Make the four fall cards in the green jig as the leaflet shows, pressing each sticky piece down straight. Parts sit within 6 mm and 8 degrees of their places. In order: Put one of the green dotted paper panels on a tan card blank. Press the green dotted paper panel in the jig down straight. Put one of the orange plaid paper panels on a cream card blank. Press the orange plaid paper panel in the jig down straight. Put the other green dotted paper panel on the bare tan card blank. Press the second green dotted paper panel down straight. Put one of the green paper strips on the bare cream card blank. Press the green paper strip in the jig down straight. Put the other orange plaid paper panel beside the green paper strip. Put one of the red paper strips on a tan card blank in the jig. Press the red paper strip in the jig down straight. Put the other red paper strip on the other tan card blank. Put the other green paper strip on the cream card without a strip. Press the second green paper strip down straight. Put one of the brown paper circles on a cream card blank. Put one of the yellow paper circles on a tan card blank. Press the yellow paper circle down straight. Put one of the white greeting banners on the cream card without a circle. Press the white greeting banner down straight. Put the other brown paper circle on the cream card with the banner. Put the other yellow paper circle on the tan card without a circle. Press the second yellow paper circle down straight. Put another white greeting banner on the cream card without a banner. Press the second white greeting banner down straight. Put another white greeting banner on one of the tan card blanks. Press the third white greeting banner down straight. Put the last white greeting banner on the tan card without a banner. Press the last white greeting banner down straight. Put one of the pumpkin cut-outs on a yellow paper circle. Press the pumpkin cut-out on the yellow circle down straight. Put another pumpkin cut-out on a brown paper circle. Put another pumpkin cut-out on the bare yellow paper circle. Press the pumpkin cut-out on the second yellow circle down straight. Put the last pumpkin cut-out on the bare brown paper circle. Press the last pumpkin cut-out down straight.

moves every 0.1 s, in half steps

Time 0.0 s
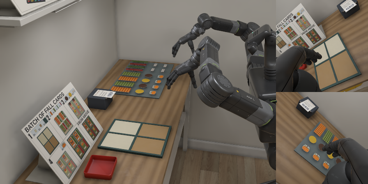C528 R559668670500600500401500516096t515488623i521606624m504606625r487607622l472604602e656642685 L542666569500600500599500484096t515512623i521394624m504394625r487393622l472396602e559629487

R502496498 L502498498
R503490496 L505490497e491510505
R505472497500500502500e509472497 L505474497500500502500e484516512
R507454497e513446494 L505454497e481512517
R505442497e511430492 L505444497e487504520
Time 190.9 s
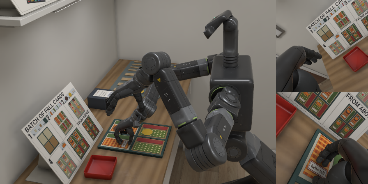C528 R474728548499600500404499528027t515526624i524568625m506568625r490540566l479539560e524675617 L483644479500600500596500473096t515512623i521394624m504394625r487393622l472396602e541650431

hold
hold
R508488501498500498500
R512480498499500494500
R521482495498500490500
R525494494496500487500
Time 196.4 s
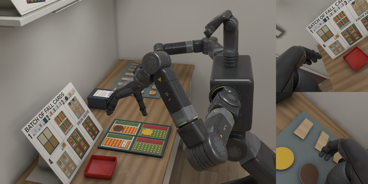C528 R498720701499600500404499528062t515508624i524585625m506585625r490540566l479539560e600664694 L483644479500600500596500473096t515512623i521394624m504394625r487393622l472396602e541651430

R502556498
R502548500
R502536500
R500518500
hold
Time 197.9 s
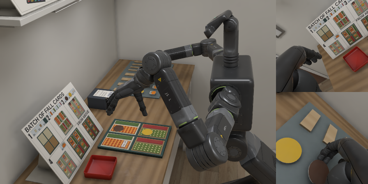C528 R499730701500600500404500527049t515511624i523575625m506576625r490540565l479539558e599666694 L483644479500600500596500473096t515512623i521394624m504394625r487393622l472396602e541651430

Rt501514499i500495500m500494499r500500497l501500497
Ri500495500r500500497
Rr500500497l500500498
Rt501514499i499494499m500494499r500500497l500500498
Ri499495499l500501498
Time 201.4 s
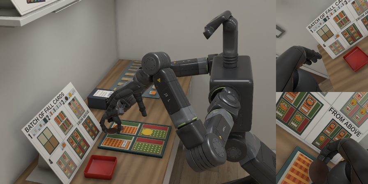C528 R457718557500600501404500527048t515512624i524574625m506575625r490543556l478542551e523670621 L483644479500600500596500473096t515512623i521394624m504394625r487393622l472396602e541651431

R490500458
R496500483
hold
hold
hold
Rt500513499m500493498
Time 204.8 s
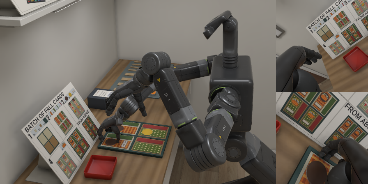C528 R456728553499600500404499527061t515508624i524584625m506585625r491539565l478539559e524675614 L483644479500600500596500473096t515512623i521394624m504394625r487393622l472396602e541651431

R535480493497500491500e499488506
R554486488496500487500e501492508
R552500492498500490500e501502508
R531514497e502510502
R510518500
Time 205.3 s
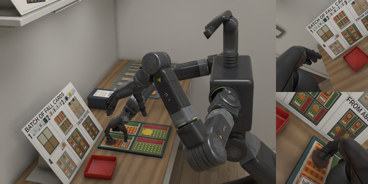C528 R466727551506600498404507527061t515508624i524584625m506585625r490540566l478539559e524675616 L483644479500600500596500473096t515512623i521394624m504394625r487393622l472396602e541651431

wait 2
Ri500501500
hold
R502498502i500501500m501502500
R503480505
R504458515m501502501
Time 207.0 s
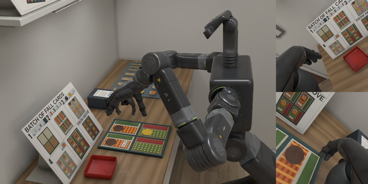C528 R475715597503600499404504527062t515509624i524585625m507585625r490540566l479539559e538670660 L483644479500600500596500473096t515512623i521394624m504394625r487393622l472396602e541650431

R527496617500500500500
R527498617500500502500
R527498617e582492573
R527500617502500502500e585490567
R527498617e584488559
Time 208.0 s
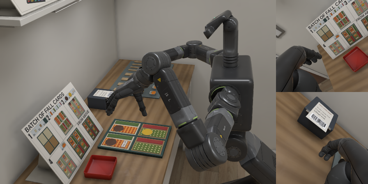C528 R487715655501600500404501527062t515509624i524585625m507585625r490540566l479539559e578667690 L483644479500600500596500473096t515512623i521394624m504394625r487393622l472396602e541651430

R527502617500500502500
R525502613500500502500
R522500598
R515500573502500502500
R508500542
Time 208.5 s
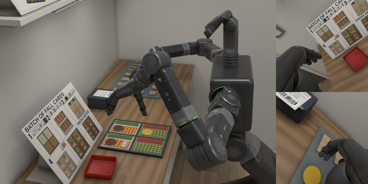C528 R493716680499600500404499527062t515509624i524585625m507585625r490540566l479539559e593665694 L483644479500600500596500473096t515512623i521394624m504394625r487393622l472396602e541651430

hold
hold
hold
hold
hold
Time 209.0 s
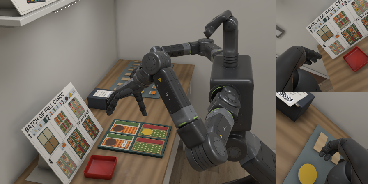C528 R493716682499600501404499527062t515509624i524585625m507585625r490540566l479539559e594665694 L483644479500600500596500473096t515512623i521394624m504394625r487393622l472396602e541651430

R500500498e498494500
Re498494500
hold
hold
hold
R500518500
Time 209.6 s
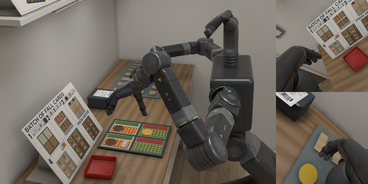C528 R493716682499600501404499527062t515509624i524585625m507585625r490540566l479539559e594665694 L483644479500600500596500473096t515512623i521394624m504394625r487393622l472396602e541650430

R500538500
R500554500
R500556500
R502550500
R502536500
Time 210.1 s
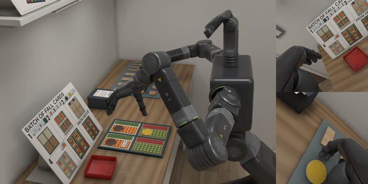C528 R493728682499600500404499527062t515509624i524585625m507585625r490540566l479539559e593668693 L483644479500600500596500473096t515512623i521394624m504394625r487393622l472396602e541650430

R502518500
hold
hold
Rt500505500i500494500m500494500
Rt501511500i500488500m500489500
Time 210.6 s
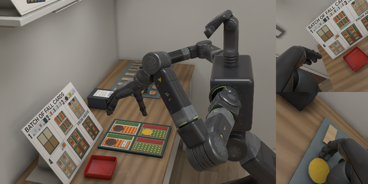C528 R493730682499600500404499527061t515509624i524584625m507584625r490540566l479539559e593669693 L483644479500600500596500473096t515512623i521394624m504394625r487393622l472396602e541650430

Rt500512500i500488500m500488500
R500502500i500494500m500493500
Rt501501500i500501500m499500500
Rt501505500i500499500m500499499
Rt501510499i499496499m500497499r500500497l500500498
Rt501513499i499494499m500495499l501500497
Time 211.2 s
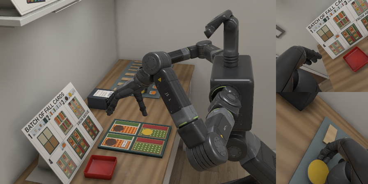C528 R493730682499600500404499527050t514510625i524575625m506576625r491540565l478539559e593669693 L483644479500600500596500473096t515512623i521394624m504394625r487393622l472396602e541650430

hold
Rt501514499i500495500m500495499r500500497l501501498
Rl500500498
Rm500495499r500500497l500500498
Ri499495499m500494499r499500497l500500498
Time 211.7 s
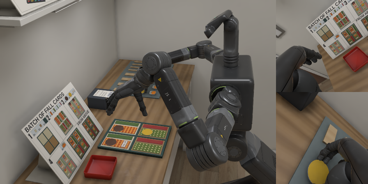C528 R493730682499600500404499527048t514511625i524574626m506574625r491540561l479540555e593669693 L483644479500600500596500473096t515512623i521394624m504394625r487393622l472396602e541650430

R498500500
R498482498r500501497l500501498
R499462494
R500448476
R501450454t501514498i500494499r499501499l500501498
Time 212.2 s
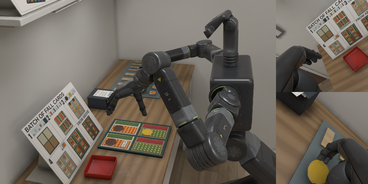C528 R493724680499600500404499527048t515511625i524574625m506574625r491541557l479541552e593667693 L483644479500600500596500473096t515512623i521394624m504394625r487393622l472396602e541650430

R501452423e480486499
R500454403
R498456391r500502499
R499458387
R499462385
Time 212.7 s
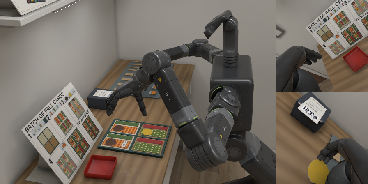C528 R493713657499600501404499527048t515511624i524574625m507575626r490543556l478542551e584666692 L483644479500600500596500473096t515512623i521394624m504394625r487393622l472396602e541651430

R500468383e425496476
R500474383e419496472
R500482381e413498463
R500490379e408504454
R500494381e405504445
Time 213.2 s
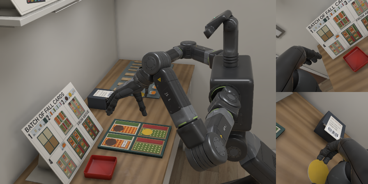C528 R492708627499600501404499527048t515511624i524574625m507575626r490543556l478542551e564666684 L483644479500600500596500473096t515512623i521394624m504394625r487393622l472396602e541650430

R502498381e406506437
R500498379e406506427
R500502379e409506418
R500506379e415508408
R502508381e422510403
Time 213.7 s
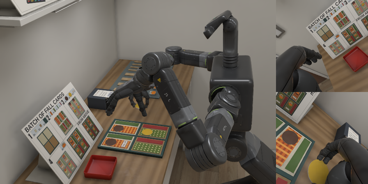C528 R492708597499600501404499527048t515511624i524574625m507575626r490543556l478542551e541667665 L483644479500600500596500473096t515512623i521394624m504394625r487393622l472396602e541651431

R502510383e430510398
R502514381e438512391
R500516381e448512389
R502522381e457514386
R502524383e465510385
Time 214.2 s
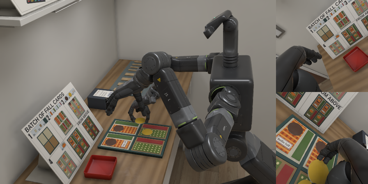C528 R492712567499600501404499527048t515511624i524574625m507575626r490543556l478542551e527670639 L483644479500600500596500473096t515512623i521394624m504394625r487393622l472396602e541650431

R503526389498502502500e472492391
R502526395e479488396
R502520419
R502514444
R502506474
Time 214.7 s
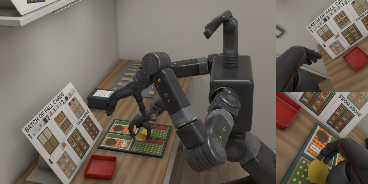C528 R492718544499600500404499528048t515511624i524574625m507575626r490543556l478542551e523670617 L483644479500600500596500473096t515512623i521394624m504394625r487393622l472396602e541650431

R501500492
hold
hold
hold
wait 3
R503498505
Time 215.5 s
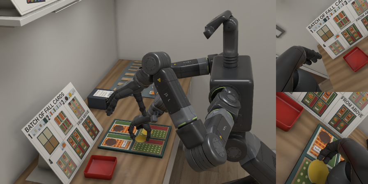C528 R492719543499600500404499528048t515511624i524574625m507575626r490543556l478542551e523670615 L483644479500600500596500473096t515512623i521394624m504394625r487393622l472396602e541650431

hold
R502498502
hold
hold
R504520503
R503540505
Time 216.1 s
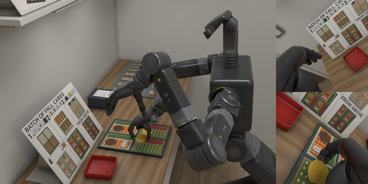C528 R492719543499600500404499528048t515511624i524574625m507575626r490543556l478542551e523671616 L483644479500600500596500473096t515512623i521394624m504394625r487393622l472396602e541650431

R503548505
R502538502500500500500t501510499i499495499m500495498
R502524500t500503500i500498500m500498500
Rt500499500i500501500m500501500e503514496
Rt500499500i500502500m500502500
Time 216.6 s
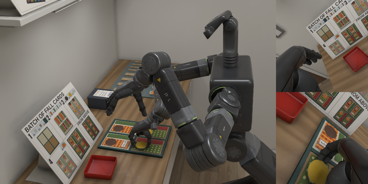C528 R492728543499600500404499528050t515510624i524574625m507575626r490543556l478542551e524676616 L483644479500600500596500473096t515512623i521394624m504394625r487393622l472396602e541650431

Rt500499500i500502500m500502500
Rt500498500i500503500m500502500
R502498502t500495500i500507500m500507500r500499501l500499501
Rt500496500i500508500m500508500r500499502
Rt500499500r500498506l501498505
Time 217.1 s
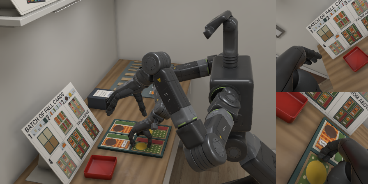C528 R492728543499600500404499528061t515506624i524582625m507582626r490542557l478541551e524676616 L483644479500600500596500473096t515512623i521394624m504394625r487393622l472396602e541650431

Rt500503500r500499504l501499504
Ri499501500r500497504l501498504
Rr500499505l500499505
hold
hold
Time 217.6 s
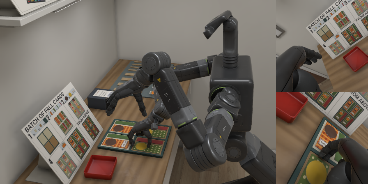C528 R492728543499600500404499528061t515509624i523584625m507585626r490540564l478538559e524676616 L483644479500600500596500473096t515512623i521394624m504394625r487393622l472396602e541650431

R512486498500500498500r500500502
R525478494499500494500r500500501
R546480487498500490500
R555496486496500487500
R544510490
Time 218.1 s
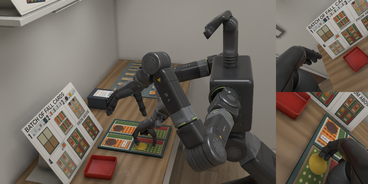C528 R500726541505600499404505528061t515509624i523584625m507585626r490540566l478539560e524677614 L483644479500600500596500473096t515512623i521394624m504394625r487393622l472396602e541650431

R519516497
R504514501
hold
Rm500501500
hold
Ri501501500
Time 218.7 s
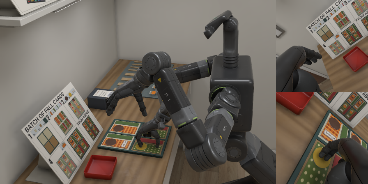C528 R502728541505600498404506528060t515509624i523584625m506584625r490540566l478539560e524679614 L483644479500600500596500473096t515512623i521394624m504394625r487393622l472396602e541651431

R501490504t500506500i501495500m500495500
R499468508t500512500i500489500m500489500e495478503
R486454526t500512500i500488500m500488500
R470458554t500511500i500489500m500489500
R453472582t500501500i500499500m500499500
